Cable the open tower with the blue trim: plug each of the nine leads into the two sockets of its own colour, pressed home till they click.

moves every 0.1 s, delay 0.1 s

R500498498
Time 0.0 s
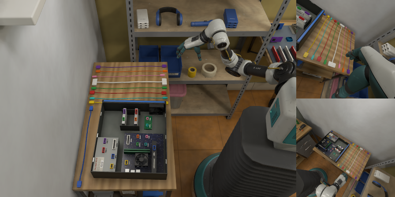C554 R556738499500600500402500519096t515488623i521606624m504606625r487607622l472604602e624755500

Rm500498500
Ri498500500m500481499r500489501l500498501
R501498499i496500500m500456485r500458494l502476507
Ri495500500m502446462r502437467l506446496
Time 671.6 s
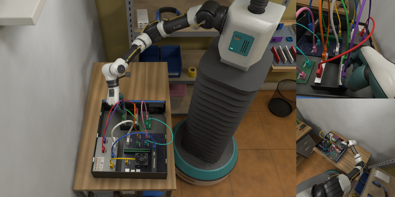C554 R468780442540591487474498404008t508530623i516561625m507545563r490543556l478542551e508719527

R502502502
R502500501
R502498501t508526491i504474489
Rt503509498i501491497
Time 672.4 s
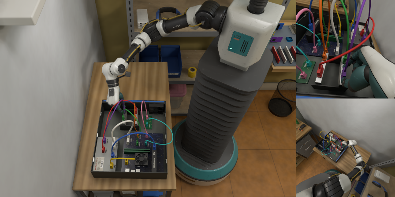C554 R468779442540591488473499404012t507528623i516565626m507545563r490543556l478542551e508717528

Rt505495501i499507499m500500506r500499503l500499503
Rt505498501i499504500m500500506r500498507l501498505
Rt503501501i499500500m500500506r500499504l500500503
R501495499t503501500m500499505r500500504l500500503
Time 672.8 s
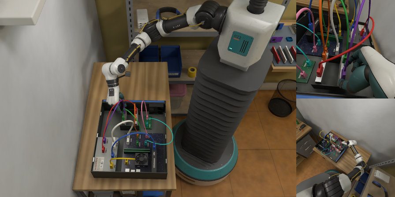C554 R468779443540591488473499404021t513522624i515572625m507545569r490541561l478540555e508717528

R501491499m500500502r500500502l500500502
R497484500t501500500m500500502r500500502
R491478503l501500501
R482480507r500499501l501500501
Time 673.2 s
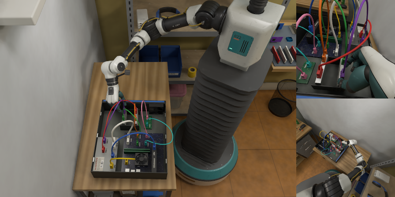C554 R467775443540591488473499404019t515523624i515571625m507544573r490541564l478540558e507715529

R476486511502499501500r500499501
R479491517506496502500r500499501l500500501
R485492522510493503500l500499501
R493492526514490504500
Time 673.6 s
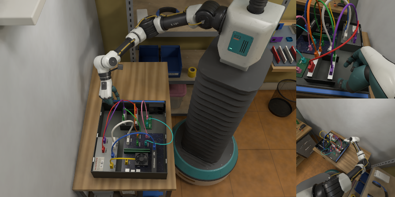C554 R458770448539592494477503403019t515523624i515571625m507544574r490540566l479540559e503710527

R499492528516489505500t500498500i500501500
R502491529517488506500
R502490529517489505500t500496500i500503500
R500488528516491504500
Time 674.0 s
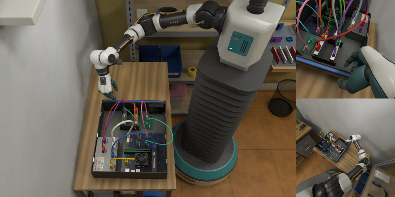C554 R457767461531593520491524403021t515521624i515572625m507544574r490540566l479539559e501706528

R498487527515493503500t500496500i500504500
R495486526514495503500
R493485525513495503500t500496500i500504500
R492484524512495503500
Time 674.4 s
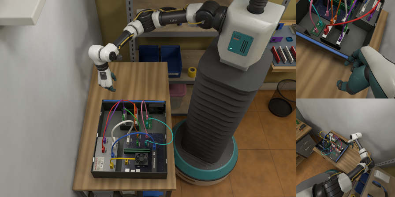C554 R454762473523588541498543410028t515517624i515576625m507544574r490540566l479539559e499702529

R492484522512496502500
R495489514508498501500
hold
hold
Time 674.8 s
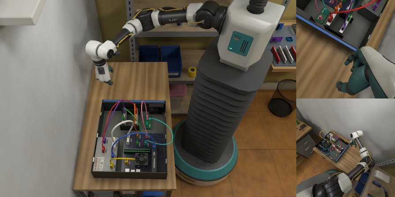C554 R451758481519582553501554416031t514515624i515578625m507544574r490540566l479539559e498700529

hold
hold
hold
hold
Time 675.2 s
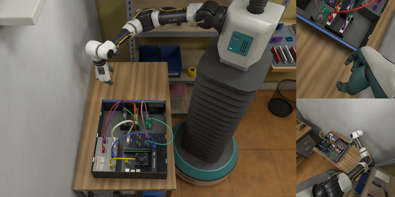C554 R451758481519582553501554416031t514515624i515578625m507544574r490540566l479539559e498700528

hold
hold
hold
hold
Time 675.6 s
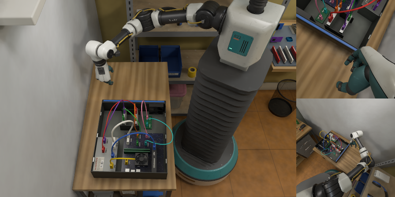C554 R451758481519582553501554416031t514515624i515578625m507544574r490540566l479539559e498700528

done
